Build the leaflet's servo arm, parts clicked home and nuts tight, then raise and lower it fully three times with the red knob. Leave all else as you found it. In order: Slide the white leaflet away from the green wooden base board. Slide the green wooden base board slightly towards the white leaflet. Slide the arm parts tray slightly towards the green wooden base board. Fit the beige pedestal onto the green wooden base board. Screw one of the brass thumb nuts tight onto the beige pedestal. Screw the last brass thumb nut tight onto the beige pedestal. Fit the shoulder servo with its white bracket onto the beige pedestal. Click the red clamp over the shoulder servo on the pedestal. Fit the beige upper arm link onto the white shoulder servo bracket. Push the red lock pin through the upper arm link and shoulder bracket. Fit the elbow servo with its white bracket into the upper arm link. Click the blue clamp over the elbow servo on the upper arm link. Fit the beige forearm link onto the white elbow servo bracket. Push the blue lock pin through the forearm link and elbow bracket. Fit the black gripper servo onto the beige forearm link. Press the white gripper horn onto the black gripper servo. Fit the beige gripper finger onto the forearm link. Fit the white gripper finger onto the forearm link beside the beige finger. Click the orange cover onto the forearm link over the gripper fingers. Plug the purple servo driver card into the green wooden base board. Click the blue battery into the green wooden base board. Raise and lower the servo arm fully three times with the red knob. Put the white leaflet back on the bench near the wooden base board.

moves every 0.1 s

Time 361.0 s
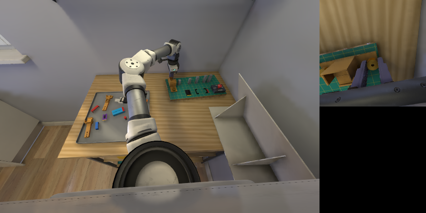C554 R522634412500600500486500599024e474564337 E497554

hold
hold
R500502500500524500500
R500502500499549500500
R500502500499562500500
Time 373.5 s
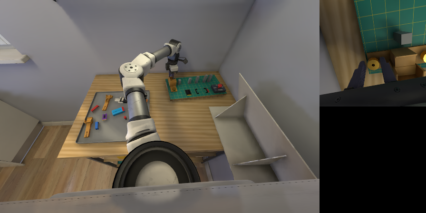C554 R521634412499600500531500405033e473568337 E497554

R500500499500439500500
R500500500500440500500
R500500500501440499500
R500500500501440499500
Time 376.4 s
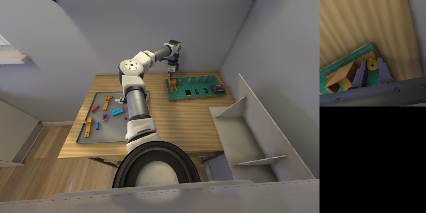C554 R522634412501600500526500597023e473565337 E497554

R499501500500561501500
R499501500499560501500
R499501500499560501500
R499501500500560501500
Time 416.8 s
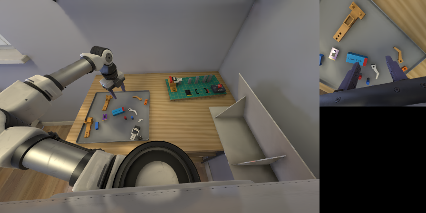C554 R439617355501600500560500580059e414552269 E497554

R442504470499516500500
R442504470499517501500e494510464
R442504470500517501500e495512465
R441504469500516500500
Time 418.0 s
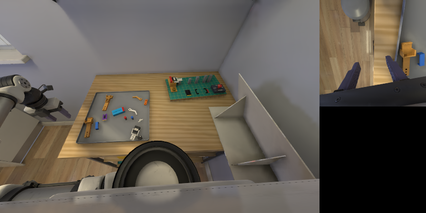C554 R370625319501600500596499526059e410564240 E497554

R478515489500506501500
R488511494500503501500
hold
R500502500
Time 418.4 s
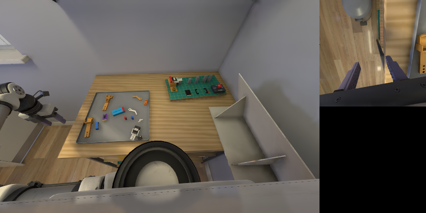C554 R364629316501600500598500520059e410566240 E497554

R501500500500500500500
R500500500
hold
B499498500
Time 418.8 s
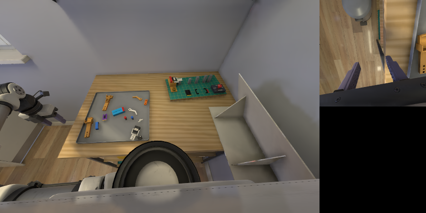C554 R364629316501600500598500520059e410566240 E497554

B497493500
B495485500
B493476500
B490469500
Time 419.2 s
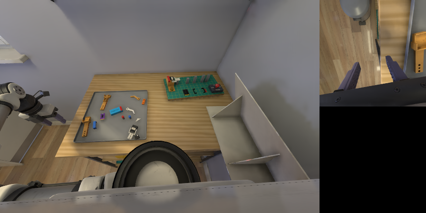C554 R364629316501600500598499520059e411566240 E497554

B488464500
B487461500
B487459500
B487459500
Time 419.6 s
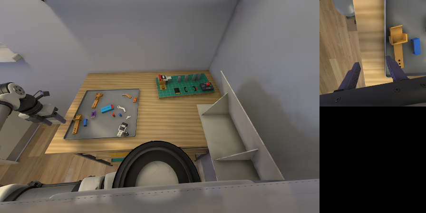C554 R364629316501600500598500520059e410566240 E497554

B488462500
B489466500
B491472500
B493479500
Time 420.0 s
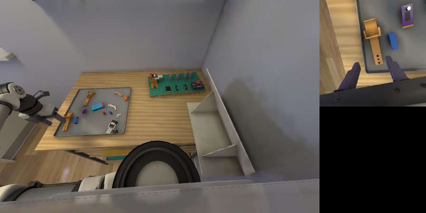C554 R364629316500600500598500520059e410566240 E497554

B496487500
hold
hold
hold
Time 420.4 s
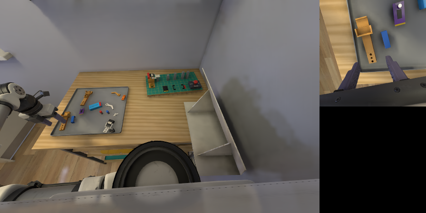C554 R364629316500600500598500520059e410566240 E497554

hold
hold
hold
hold
R499503499
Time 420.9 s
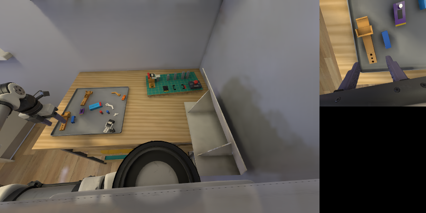C554 R364629316501600500598500520059e410566240 E497554

R498507499
R497511499
R498513499
R499509499
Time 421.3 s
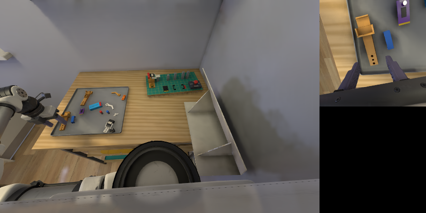C554 R363633316501600500598499520059e410568240 E497554

hold
hold
R500500500500500500474
hold
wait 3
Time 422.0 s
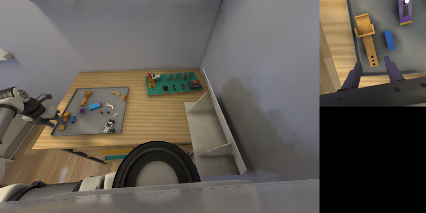C554 R363634316501600500598500520044e410569240 E497554

hold
R500501500
R500506501
R500512501
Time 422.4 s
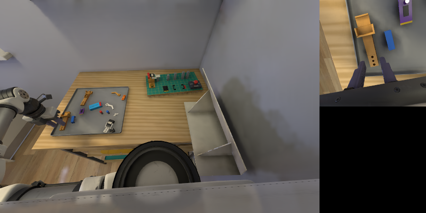C554 R363635316500600500598500520033e410569240 E497554

R500516501
R500515500
R500509500
hold
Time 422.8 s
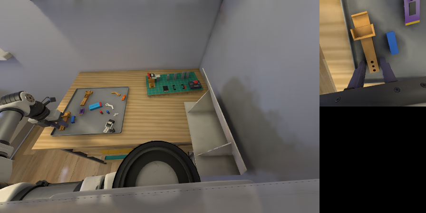C554 R363640316501600500598499520033e410572240 E497554

hold
R500500500500500500467
hold
hold
hold
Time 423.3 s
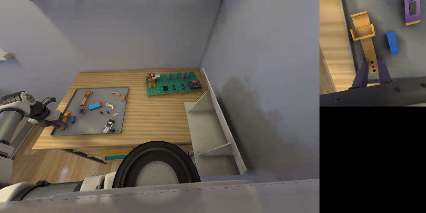C554 R363640316501600500598499520022e410572240 E497554

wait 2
R500499500
R500493500
R501486501
R508477505500503500500
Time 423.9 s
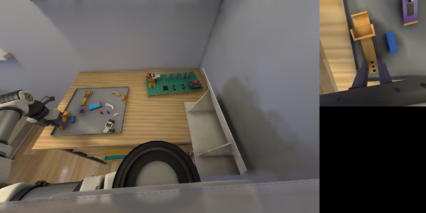C554 R363638316501600500598500520021e410571240 E497554

R517472512500506500500
R532473523500511500500
R545477532500515500500
R553482537500518500500
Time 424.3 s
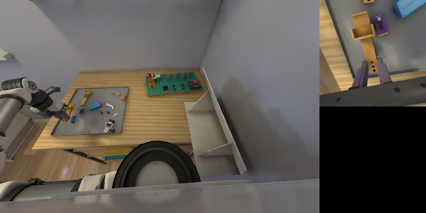C554 R375627324500600500600500507021e410565242 E497554

R555485538500519499500
R555489538500519499500
R555491539500519500500
R555491539500519500500
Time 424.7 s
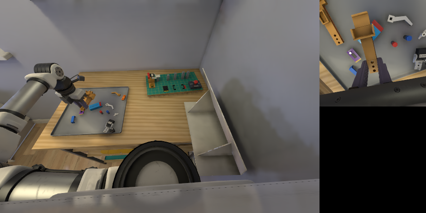C554 R397622340500600499598500480021e410561251 E497554

R555490539500519499500
R555490538500519499500
R555491538501519500500
R555491538501519500500
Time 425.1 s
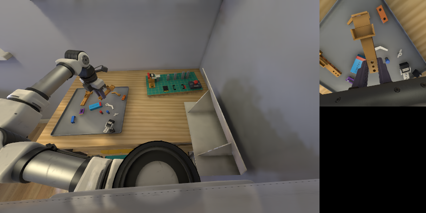C554 R419618355500600499589500454021e412559266 E497554

R555490538500519500500
R555490539500519500500
R556491538500519500500
R556491538500519500500
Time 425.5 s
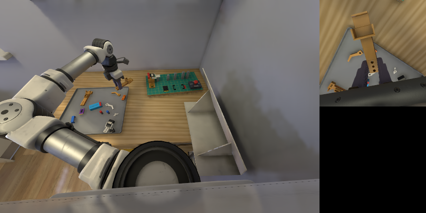C554 R442614371500600499573500432021e418557285 E497554

R555491538500519500500
R555492538501519500500
R555495538501519500500
R555497539500519500500
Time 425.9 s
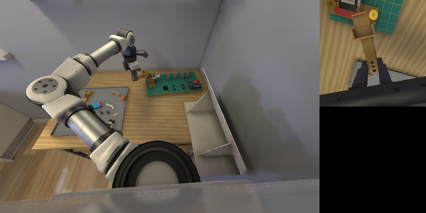C554 R464611386499600500553500415021e429556304 E497554

R555500539500519500500
R555504538501519500500
R554507536501519500500
R547513532500517499500
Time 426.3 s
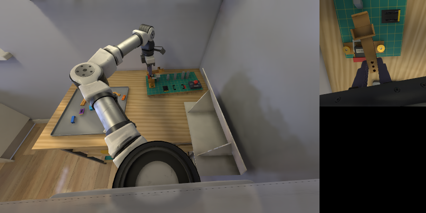C554 R486613402499600499528500404021e447558322 E497554

R538517526500513500500
R523520517501508500500
R513517509501505500500
R504511504
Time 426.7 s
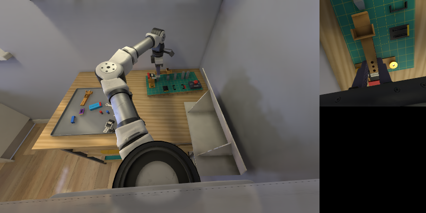C554 R498620410499600499514499401021e458563330 E497554

hold
hold
hold
R500501500
R500503499
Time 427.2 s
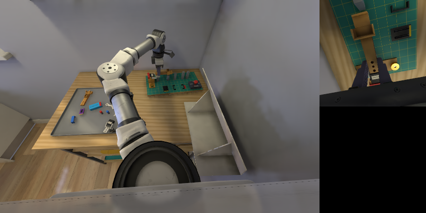C554 R498621410499600500514500401021e458563330 E497554

R500504499
R500503500
R500503500
R500504500
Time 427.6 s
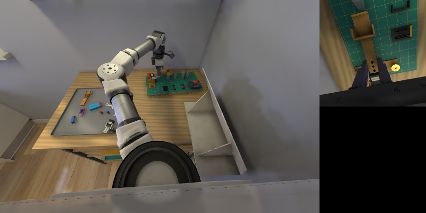C554 R498622410499600499514500401021e458564330 E497554

R500506500
R500507500
R500505500
R500503500
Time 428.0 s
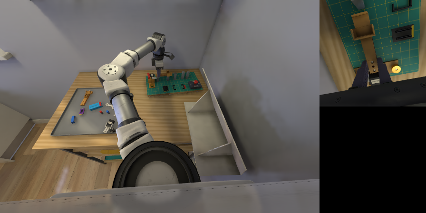C554 R498624410499600500514500401021e458565330 E497554

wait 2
R500509500500499499500
R500514500
R500517500500500498500
R499519500
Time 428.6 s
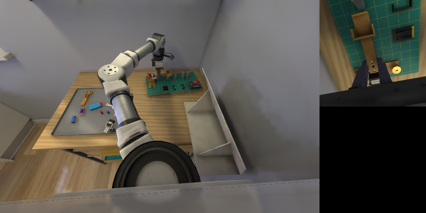C554 R498625411500600500514500401022e457566331 E497554

R499519500
R499518500
R499511500499500501500
R499503500499500502500
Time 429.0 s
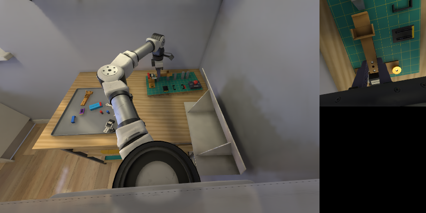C554 R498624410501600501514500401021e457566330 E497554

R499500500
R499498500
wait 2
R500498500500500501510
R500498500500500501509
hold
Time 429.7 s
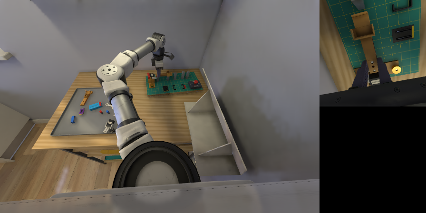C554 R498624410500600500514500401025e457565330 E497554

hold
R500497499
R500491500
R494483495
